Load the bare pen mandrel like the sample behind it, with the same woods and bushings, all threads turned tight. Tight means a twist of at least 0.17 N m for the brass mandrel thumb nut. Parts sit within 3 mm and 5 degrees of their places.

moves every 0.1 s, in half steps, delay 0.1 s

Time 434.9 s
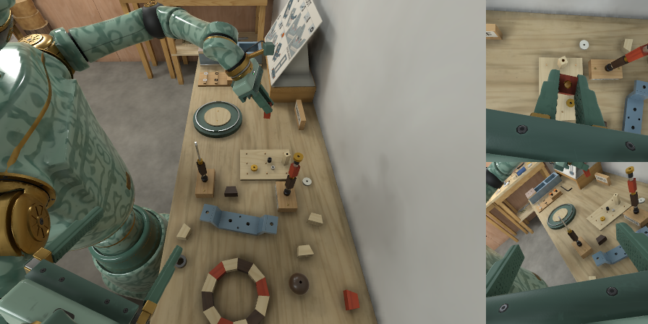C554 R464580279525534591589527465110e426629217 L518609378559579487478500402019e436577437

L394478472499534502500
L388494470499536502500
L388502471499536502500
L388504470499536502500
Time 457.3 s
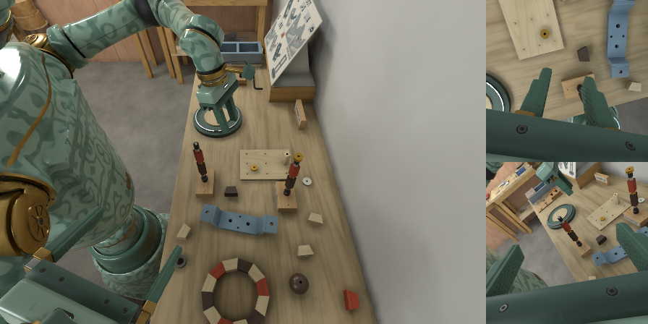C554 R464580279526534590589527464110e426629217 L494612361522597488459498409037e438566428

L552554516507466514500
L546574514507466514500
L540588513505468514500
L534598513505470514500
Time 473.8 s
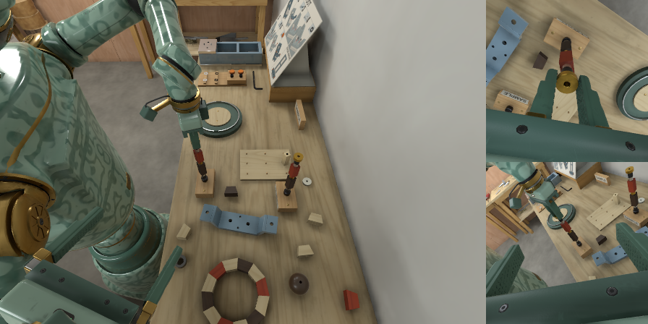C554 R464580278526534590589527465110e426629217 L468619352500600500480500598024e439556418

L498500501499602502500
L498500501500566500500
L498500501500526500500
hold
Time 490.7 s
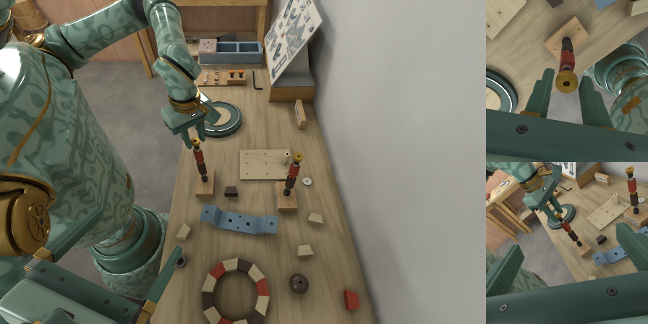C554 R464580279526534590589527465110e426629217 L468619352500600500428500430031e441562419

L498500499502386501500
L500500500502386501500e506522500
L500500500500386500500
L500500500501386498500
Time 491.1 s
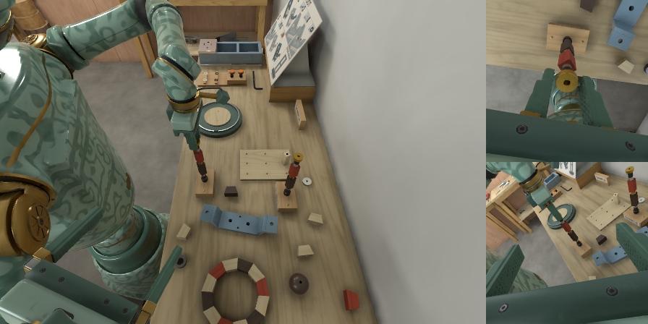C554 R464581279526534590589527464110e426629217 L468619352500600500503500400031e442565420

L500498500501384498500
L498500499500386500500
L498500499500386500500
L500500500502386501500
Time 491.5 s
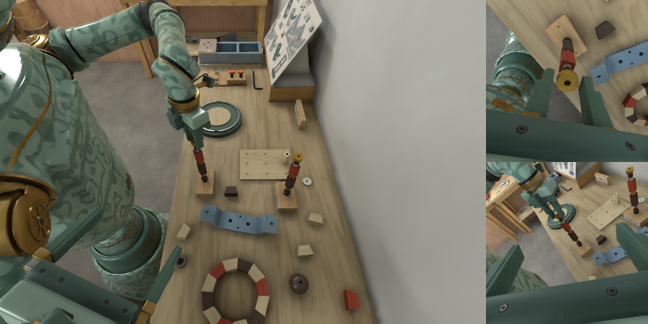C554 R464580279526534590589527465110e426629217 L468619352500600500575500434031e443569420

L500498500502384501500
L498500499500386500500
L498500499500384500500e504530501
L498500499500386500500
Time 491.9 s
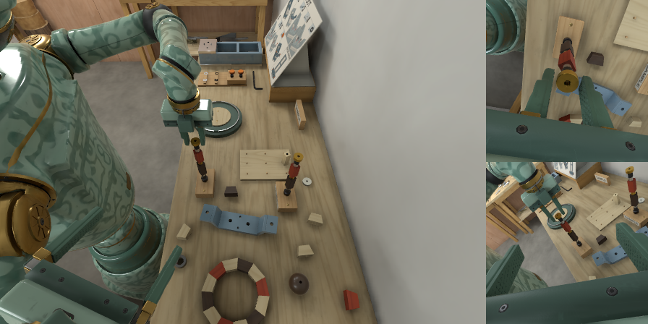C554 R464580279526534590589527465110e426629217 L468619352500600500599500511031e444573420

L498500499501394498500
L498500499501432498500
L500498500500472500500
hold
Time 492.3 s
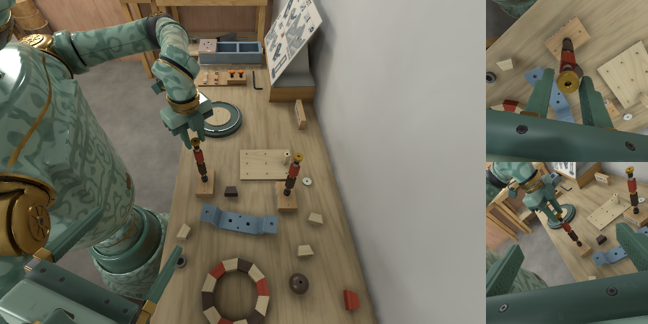C554 R464580279525534590589527465110e426629217 L468619352500600500575500566031e444578419

hold
L498500499500502500493
hold
hold
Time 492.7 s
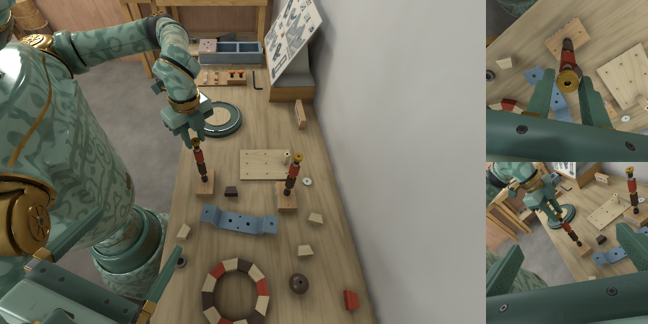C554 R464580279526534590589527465110e426629217 L468619352500600500575500566025e444578419

L498500499500500500494
hold
L498500499500500500493
L498500499500508500504
L498500499500544500500
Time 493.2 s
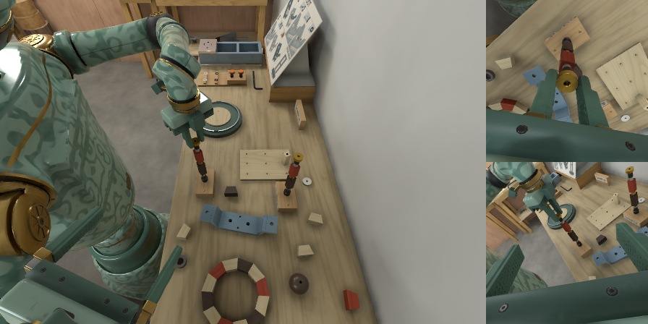C554 R464580279526534590589527465110e426629217 L469619352500600500575500566024e444578419

L498500499500584500500
L498500499500606500500
L498500499500610500500
L498500499500610500500e498484499
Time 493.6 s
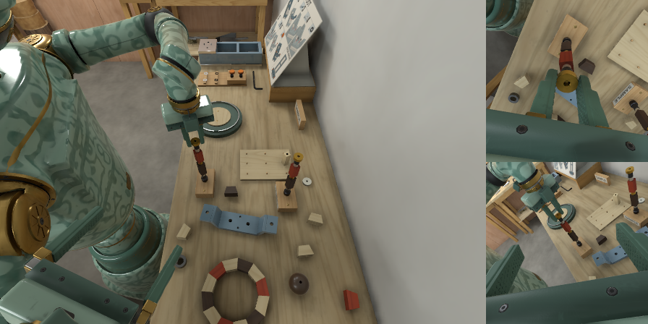C554 R464580279525534590589527465110e426629217 L469619352500600500597500522024e444575420

L498500499500610500500
L498500499500610500500
L498500499500610500500
L498500499500610500500
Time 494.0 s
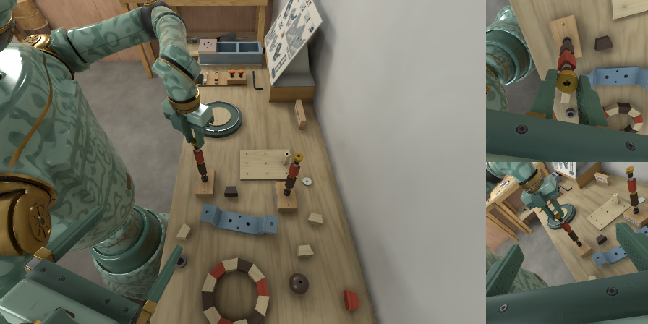C554 R464580279526534590589527465110e426629217 L468619352500600500584500446024e443571420

L498500499500610500500
L498500499500610500500
L498500499500610500500
L498500499500610500500
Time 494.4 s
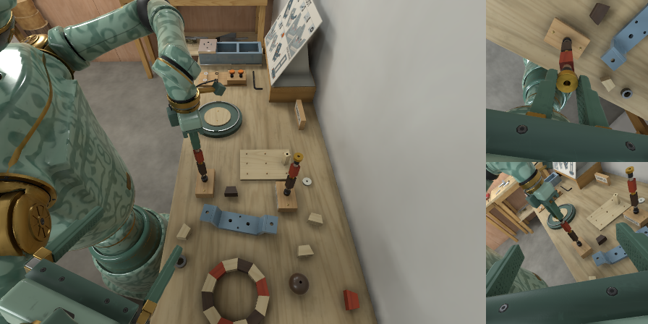C554 R464580279526534590589527465110e426629217 L468619352500600500521500402024e442566420

L498500499500610500500
L498500499500610500500
L498500499500610500500
L498500499499610502500
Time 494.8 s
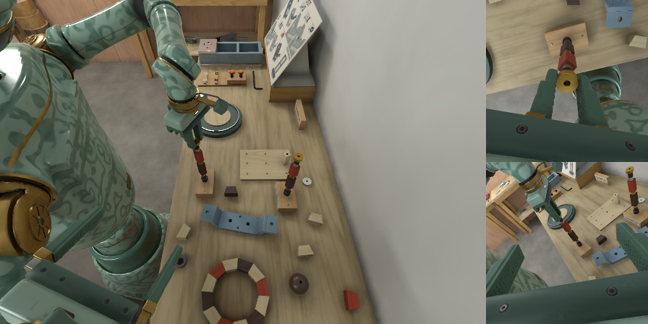C554 R464580279526534590589527465110e426629217 L468619352501600500446500416024e441562420

L498500499499610502500
L498500499500610500500
L498500499498612499500
L498500499500610500500
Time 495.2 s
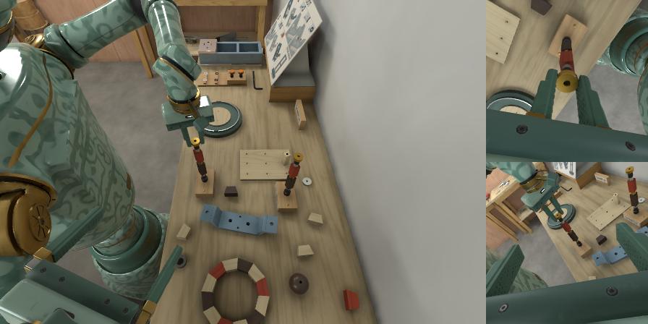C554 R464580279526534590589527465110e426629217 L468619352500600500402500480024e440559419

L498500499499610502500
L498500499499610502500
L498500499500610500500
L498500499500610500500
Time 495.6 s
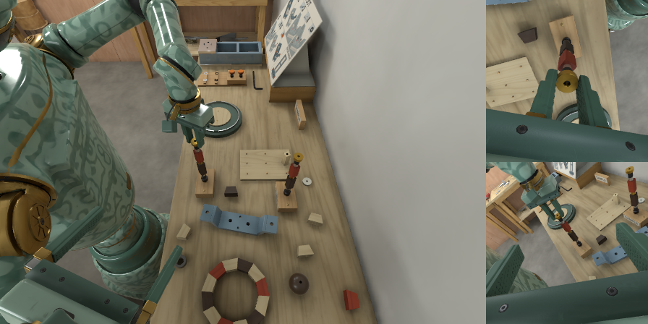C554 R464580279526534590589527465110e426629217 L468619352500600500417500555024e440557418

L498500499500610500500
L498500501499610502500
L498500501499612502500
L498500501500610500500
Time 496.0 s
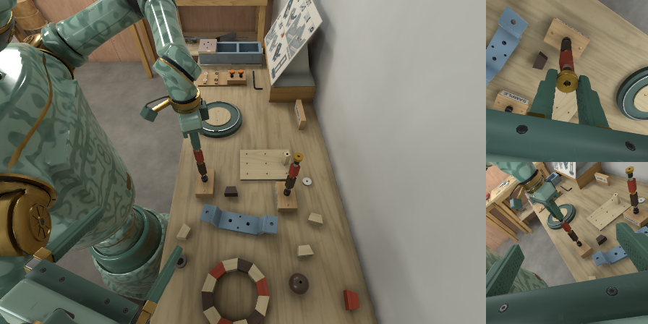C554 R464580279526534590589527465110e426629217 L469619352500600500481500598024e439555418

L498500501500602500500
L498500501500566500500
L498500501500526500500
hold
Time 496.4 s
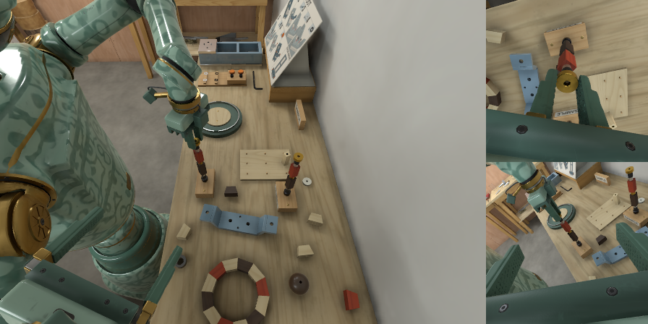C554 R464580278526534590589527465110e426629217 L468619352500600500546500589024e439554417

hold
L498500501500486500510
L498500501500466500507e503510505
L500498500500434500500
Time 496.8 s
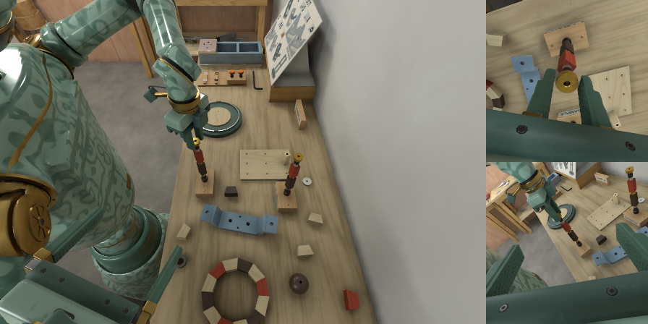C554 R464580279526534590589527465110e426629217 L468620352500600500545500589034e439554417

L500498500500406500500
L500500500500392500500
L498500499500388500500
L500500500500388500500
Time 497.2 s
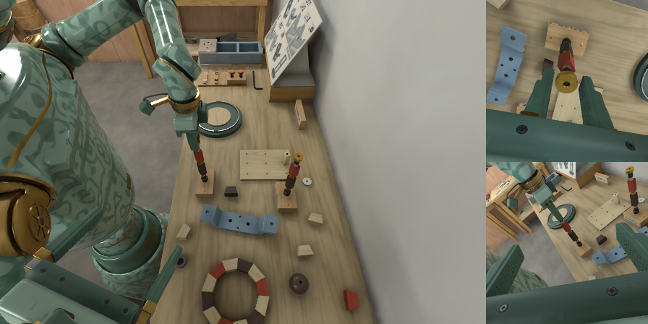C554 R464580279525534590589527465110e426629217 L468620352500600500487500599031e439556418

L500500500500388500500
L500498500500388500500
L498498499500388500500
L498500499500388500500
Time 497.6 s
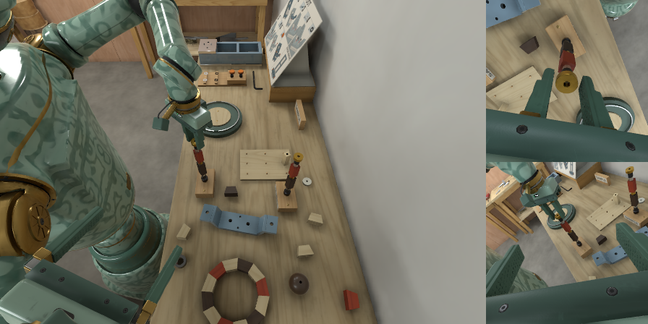C554 R464580279526534590589527465110e426629217 L468620352500600500420500559031e440558419

L499500502502388501500
L499500502502388501500e505518505
L500498500501388498500
L498500499501388498500
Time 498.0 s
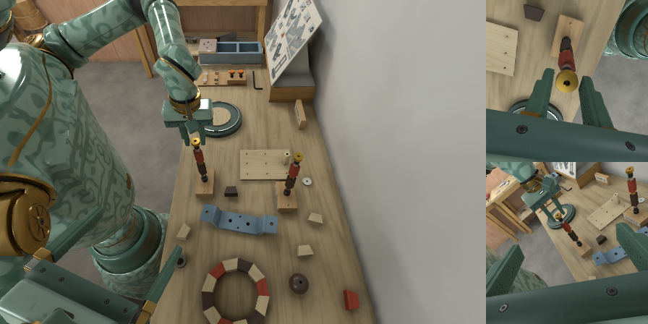C554 R464580279526534590589527465110e426629217 L468620352499600500401499483031e441560419

L498500499500388500500
L500500500500388500500
L500500500500388500500
L498498499502390501500
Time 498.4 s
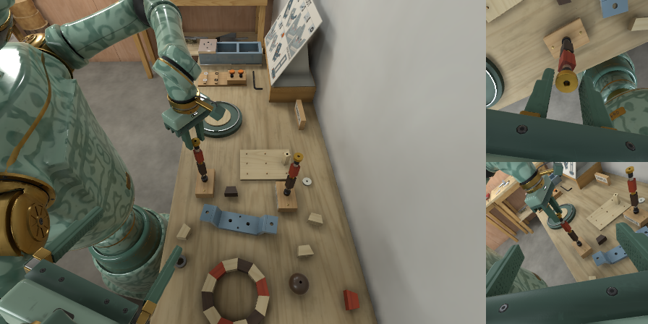C554 R464580279525534590589527465110e426629217 L468620352500600499444500417031e441563420

L498498499502390501500
L500500500501388498500
L500500500501388498500
L499500502500388500500
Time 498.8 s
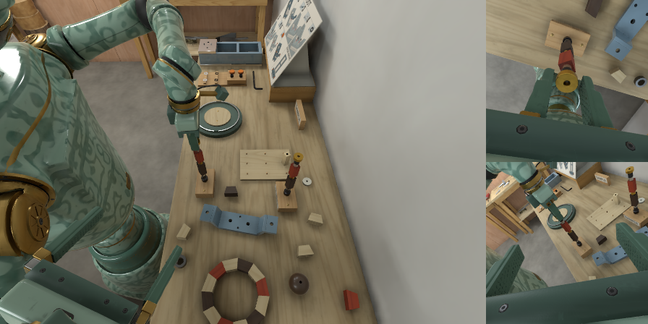C554 R464580279526534590589527465110e426629217 L468620352500600500520500402031e442566420

L498500499500388500500e506526500
L498498499502388501500
L498500499502388501500
L500498500500388500500
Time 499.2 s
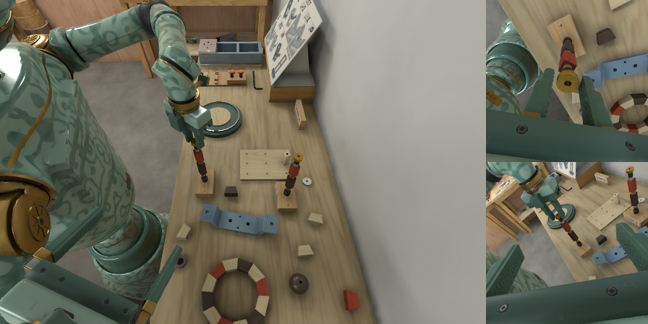C554 R464581279526534590589527464110e426629217 L468620352500600500585500447031e443570420

L498500499500396500500
L500500500500432500500
hold
hold
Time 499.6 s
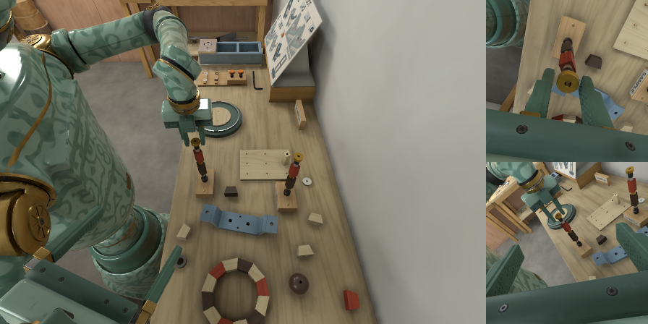C554 R464580279526534590589527465110e426629217 L468620352500600500599500513031e444574420

hold
L498498501500500500469
hold
hold
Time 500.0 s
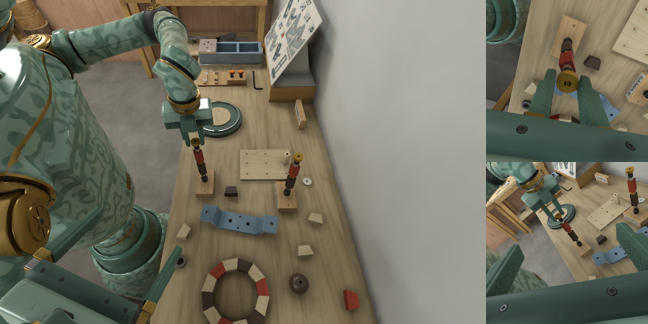C554 R464580279526534590589527465110e426629217 L469620352500600500599500515024e444574420

hold
L498500499500526500500
L498500499500568500500
L498500499500602500500
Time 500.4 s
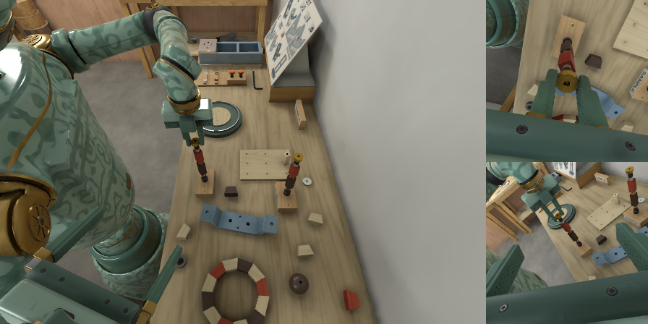C554 R464580279526534590589527465110e426629217 L469620352500600500600500502024e444574420

L498500501500614500500
L498500501500614500500
L498500501500612500500
L498500499500614500500
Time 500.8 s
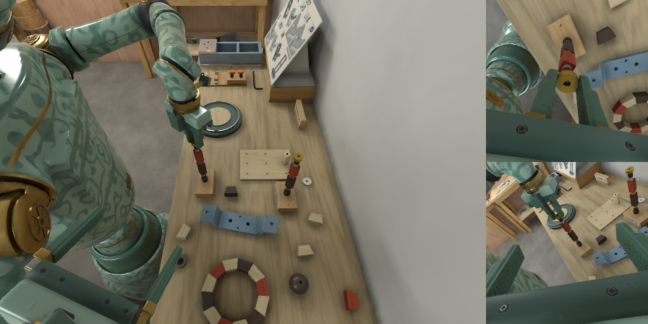C554 R464580279525534590589527465110e426629217 L468620352500600500571500430024e443569420

L498500499500614500500
L498500499500614500500e498492499
L498500499500614500500
L498500499500614500500
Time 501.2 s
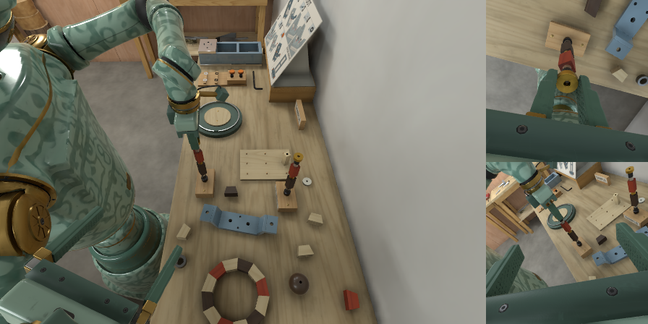C554 R464581279525534590589527465110e426629217 L468620352500600500497500400024e442565420

L498500499499614502500
L498500499499614502500
L498500499498616501500
L498500499498616499500
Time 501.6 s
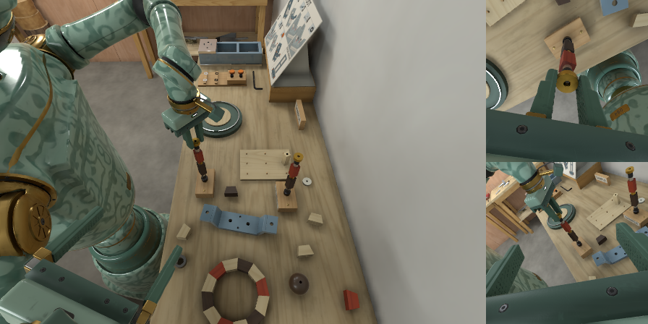C554 R464580279526534590589527465110e427629217 L468620352500600500425500434024e441562419

L498500499498614499500
L498500499500612500500
L498500499499614502500
L498500499499614502500
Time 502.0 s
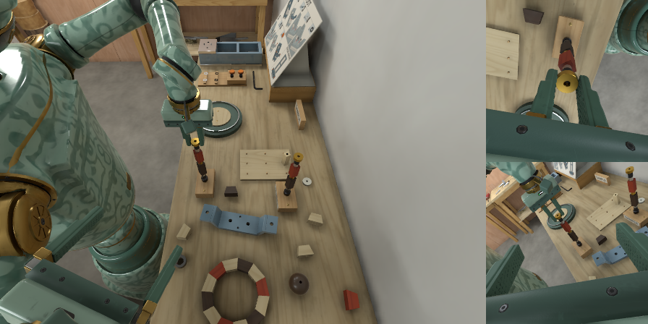C554 R464580279526534590589527465110e426629217 L468620352500600500400500510024e440559419

L498500499500614500500
L498500499500614500500
L498500501500616500500
L498500501499616502500
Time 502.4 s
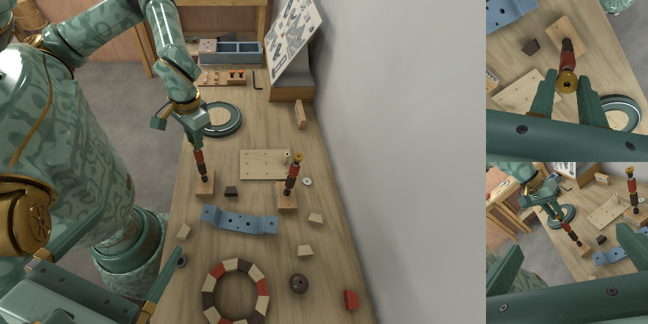C554 R464580279526534590589527465110e426629217 L468620352500600500439500580025e440557418

L499500502499614502500
L499498502500616500500
L498498501500616500500
L498498501500590500500
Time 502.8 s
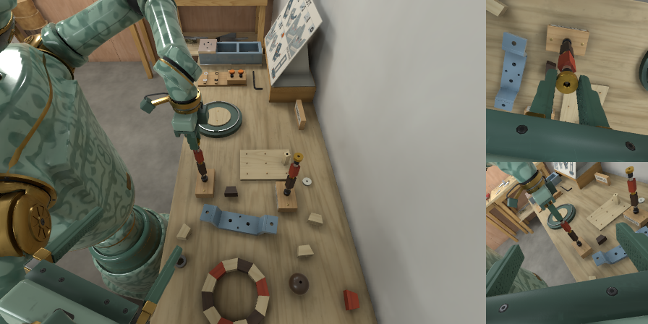C554 R464580279526534590589527465110e426629217 L468620352500600500517500599024e439555418

L500500500500548500500
hold
hold
hold
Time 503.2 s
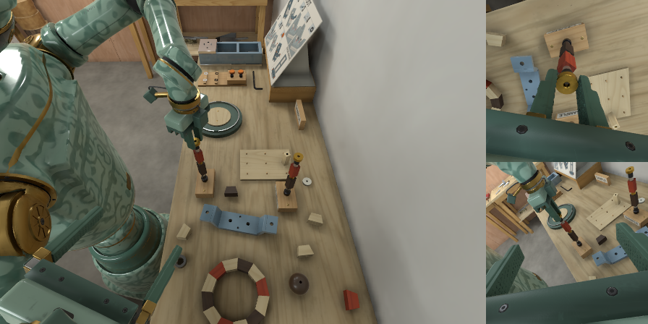C554 R464580279526534590589527465110e427629217 L468620352499600500546500589024e439555417

L500500500500500500526
hold
hold
hold
L498488499
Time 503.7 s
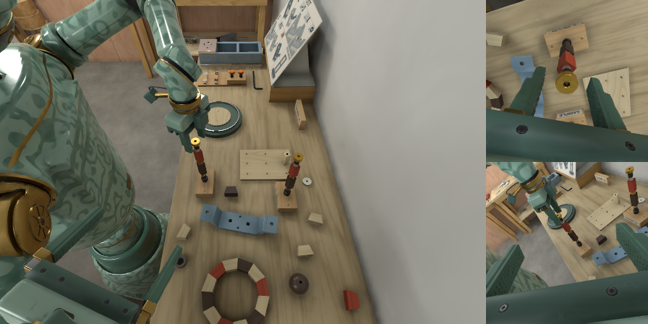C554 R464580279526534590589527465110e426629217 L468620352499600500546500589050e439555417

L500466500
L504448509500496500500
L509438521501488498500
L514442535500478500500
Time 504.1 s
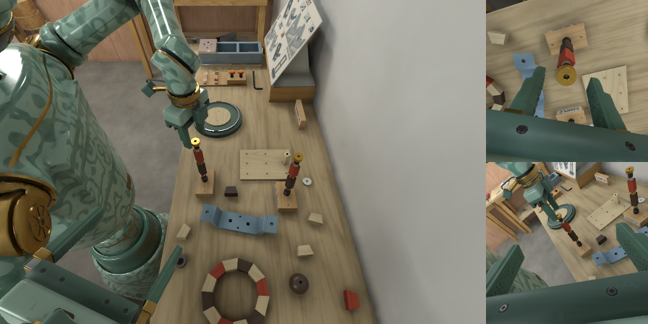C554 R464580279526534590589527465110e427629217 L469614353499600500545500589050e437551418

L515452543500472500500
L519462546500472500500
L520466549500472500500
L517470544500472500500
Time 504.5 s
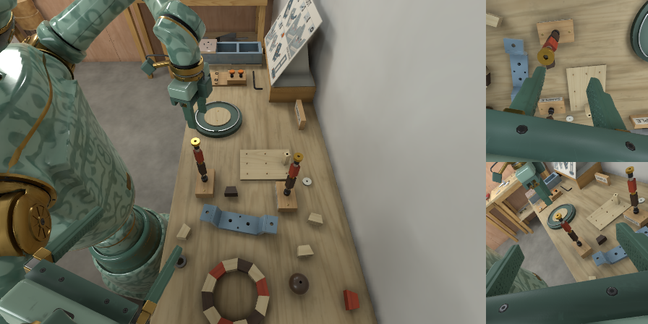C554 R464580279526534590589527465110e426629217 L472604361500600500529500596050e433547422

L514476535502478501500
L508484523502486501500
hold
hold
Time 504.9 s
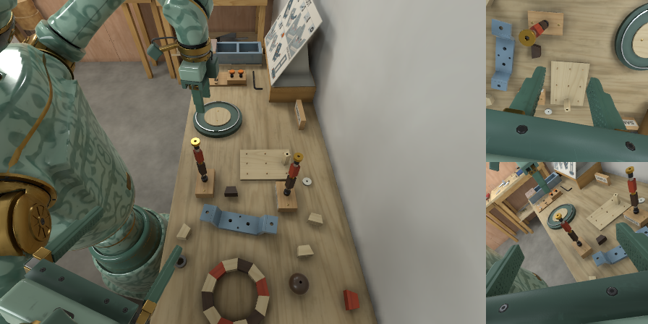C554 R464580279526534590589527465110e426629217 L475599368499600500514500599050e430544425

L500500500
hold
hold
hold
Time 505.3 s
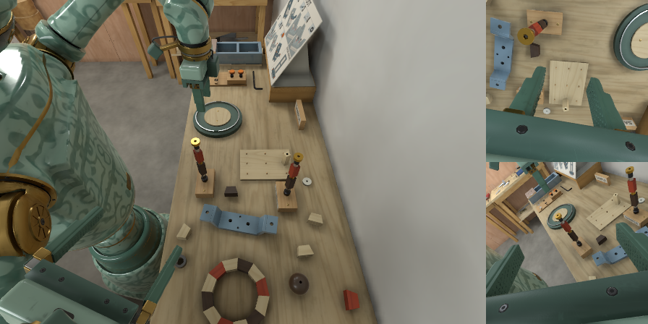C554 R464580279526534590589527465110e426629217 L475599368499600500513500599050e430544425

hold
hold
hold
hold
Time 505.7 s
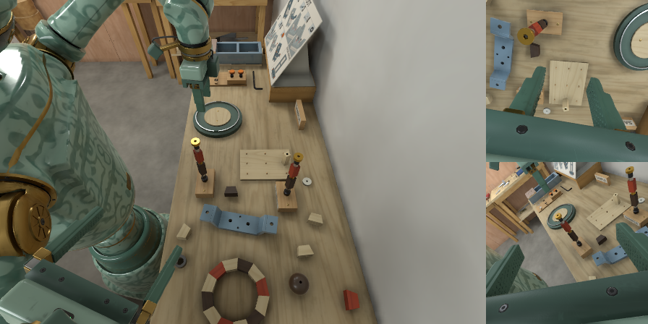C554 R464580279526534590589527465110e427629217 L475599368499600500513500599050e430544425

done
